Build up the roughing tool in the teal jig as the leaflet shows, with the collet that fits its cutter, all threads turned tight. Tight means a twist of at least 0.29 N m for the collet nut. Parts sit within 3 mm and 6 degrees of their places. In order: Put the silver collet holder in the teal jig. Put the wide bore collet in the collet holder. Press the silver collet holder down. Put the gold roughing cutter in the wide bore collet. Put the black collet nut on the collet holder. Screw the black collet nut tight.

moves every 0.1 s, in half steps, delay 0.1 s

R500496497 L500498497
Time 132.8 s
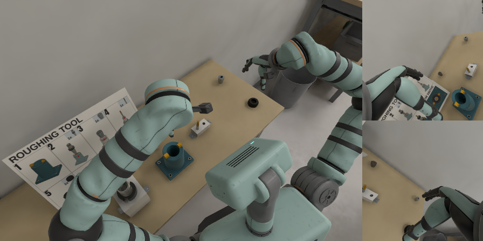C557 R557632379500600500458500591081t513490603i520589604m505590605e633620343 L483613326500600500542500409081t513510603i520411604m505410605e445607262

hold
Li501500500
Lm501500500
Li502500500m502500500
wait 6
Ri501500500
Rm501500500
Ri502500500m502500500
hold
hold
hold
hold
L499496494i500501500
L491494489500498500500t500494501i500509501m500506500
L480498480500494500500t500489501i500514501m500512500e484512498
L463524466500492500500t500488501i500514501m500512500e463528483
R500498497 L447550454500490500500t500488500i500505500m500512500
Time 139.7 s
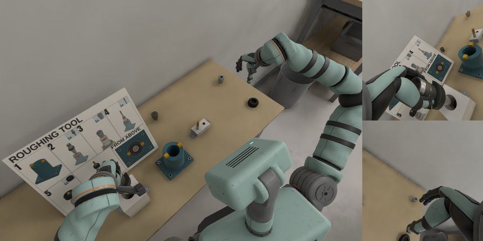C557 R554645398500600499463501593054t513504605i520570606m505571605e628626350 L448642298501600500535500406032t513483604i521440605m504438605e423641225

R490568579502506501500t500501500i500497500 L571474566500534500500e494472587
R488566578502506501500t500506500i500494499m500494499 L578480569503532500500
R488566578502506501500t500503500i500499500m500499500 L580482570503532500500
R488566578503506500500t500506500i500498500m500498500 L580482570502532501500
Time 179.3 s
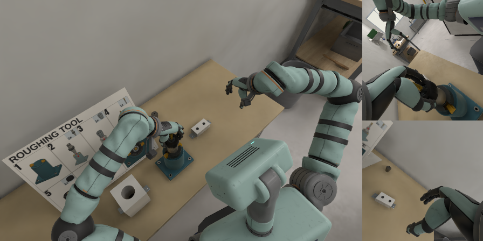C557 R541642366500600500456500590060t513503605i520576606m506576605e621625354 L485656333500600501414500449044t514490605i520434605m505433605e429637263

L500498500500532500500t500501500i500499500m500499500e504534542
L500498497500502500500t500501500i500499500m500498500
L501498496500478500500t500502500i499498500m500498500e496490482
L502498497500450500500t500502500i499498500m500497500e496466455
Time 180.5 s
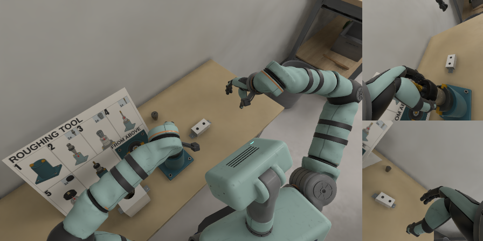C557 R541642366500600500456500590060t513503605i520576606m506576605e621626354 L485656333501600500520500402047t512491605i520431605m505432606e436624257

L501496498502454501500t501491499i500505499m500506498e515498538
L500496497500488503500t501488499i500506500m500507499e483534544
R498498499 L500498497499522502500
L500498497500554500500t502488499i499506500m500507499
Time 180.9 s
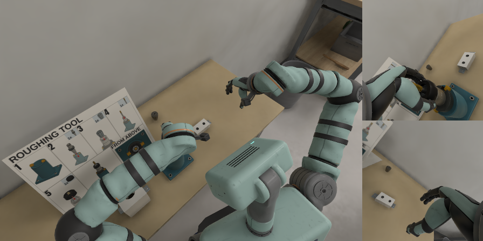C557 R541642366500600500456500590060t513503605i520576606m506576605e621625354 L485656333500600501542500409044t513490605i520433605m505433605e439622262

L502498497500582500500t500488498i499506499e452554487
L501498496500598500500
L500498497500606500500
L501498498502610501500e481530499
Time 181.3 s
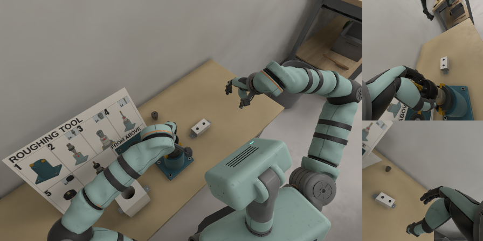C557 R541642366500600500456500590060t513503605i520576606m506576605e621626354 L485656333500600500481500402044t514489604i520433605m505433605e431632260

L501498498500610500500
L501498498500602500500e504514532
L501498498500590500500t499491499i499505500m500506499
L501496498500566500500t499496500i500502500m500503500e509522549
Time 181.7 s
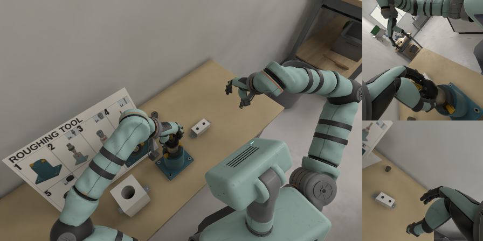C557 R541642366500600500456500590060t513503605i520576606m506576605e621625354 L485656333500600501417500445044t514489604i520433605m505433605e429637262

L501496498498542499500t500501500i500499500m500499500e504540550
L501498498500522500500i500499500
Lt500501500i500498500m500498500e501516518
Lt500502500i500498500m500497500
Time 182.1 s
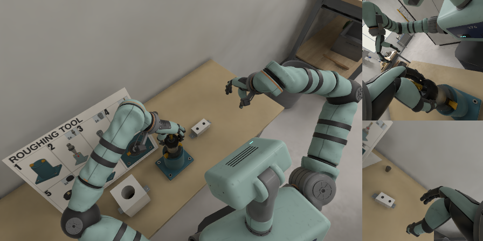C557 R541642366500600500456500590060t513503605i520576606m506576605e621626354 L485656334500600502405501470047t514491604i520431605m505432605e430642270

Lt500504500i500496500m500496500
Li500497500
Lt499502500
L500496500500496500500
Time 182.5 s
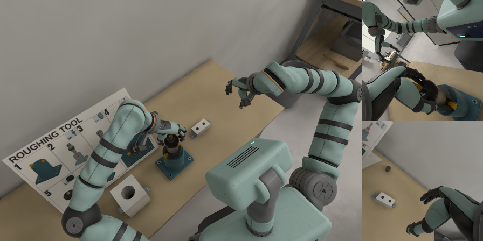C557 R541642366500600500456500590060t513503605i520576606m506576605e621625354 L485656333500600501405501470054t514494604i520428605m505428605e430643271

L501496498500486500500e499488487
L503496500500468500500e498474472
L503494500500442500500e500460456
L502494497500420500500
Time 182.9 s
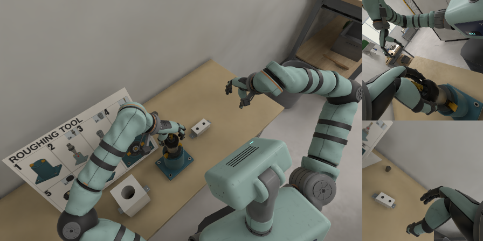C557 R541642366500600500456500590060t513503605i520576606m506576605e621626354 L485656334500600501412500453054t514495604i520428605m505428605e429640268

L501496496501404498500
L500496497501394498500t499494500i500504500m500505500
L501496498501392498500i500505500
L503496500501394498500t499494500m500505500e533456499
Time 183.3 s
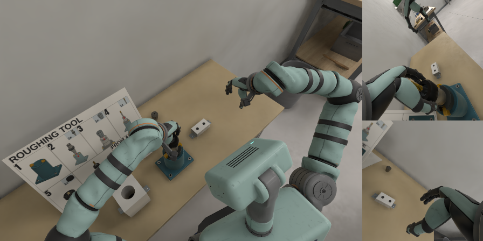C557 R541642366500600500456500590060t513503605i520576606m506576605e621626354 L485656333500600500457500410053t513494604i520428605m505428606e431631257

L503496500502398501500t500499500i500505500m500505500
L503496500502412501500t500501500i500505500m500501500
L503496500502436501500t501500500i500505500e538468523
L502496497502466501500t501496500i499501500m500503499e505508538
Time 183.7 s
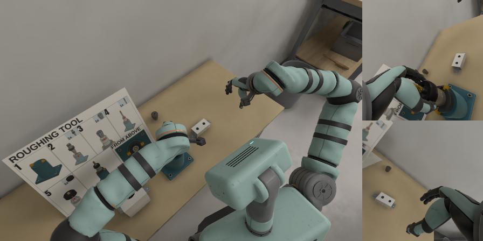C557 R541642366500600500456500590060t513503605i520576606m506576605e621626354 L485656334501600501535500406046t512492604i521434606m505432606e440620257

L500498497502502501500t501490500i499501500m500505499
L498498496500538500500t501486499i499504499m500508498e469536505
L499498494499570502500
L500498497499592502500t499487498i499506499m500508498e454556491
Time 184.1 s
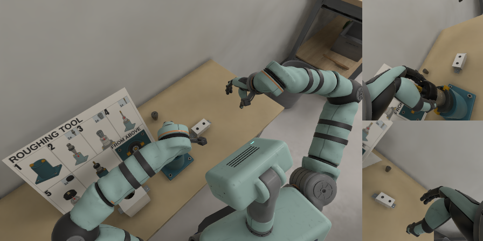C557 R541642366500600500456500590060t513503605i520576606m506576605e621626354 L485656334500600501524500403044t514490605i520434605m505433605e437624261

L498498499500604500500
L498498499500610500500t498488499
L498498499502610501500
L498498499501606498500t496487499e498518526
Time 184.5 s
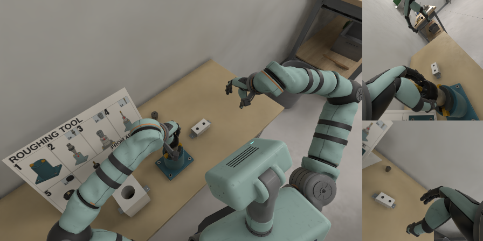C557 R541642366500600500456500590060t513503605i520576606m506576605e621626354 L485656333499600500449500414044t514490604i520435605m505434605e429634260

L497498500501598498500
L499498502500580500500t498492499i500503499m500504499e510524554
L500498500500554500500t500499500i500501500m500501500e504542555
Lt501501500i500499500m500499500
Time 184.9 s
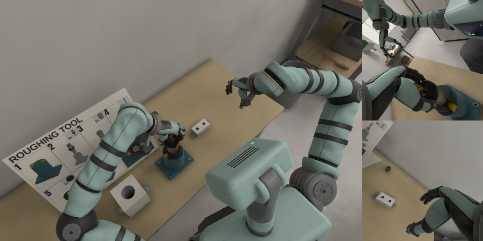C557 R541642366500600500456500590060t513503605i520576606m506576605e621626354 L485656333500600500407500463044t514491605i520434605m505434605e430638267

L500498500503496500500t500502500i500499500m500498500
L502498497502470501500t500502500i499498500m500498500e496482472
L501498496500442500500t500503500i499498500m500497500
L501496496501420498500t500504500i500497500m500496500
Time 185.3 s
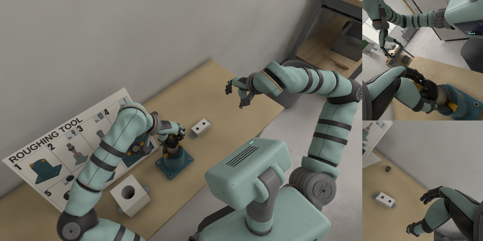C557 R541642366500600500456500590060t513503605i520576606m506576605e621626354 L485656334500600501412500453049t514493605i520432605m505432605e429640268

L501496498501404498500t500502500i500496500
L501496498501394498500t498495500i500505500m501505500
L502496497501390498500t498495500i500505500m501505500e521460485
L504496498501392498500t499495500m500505500
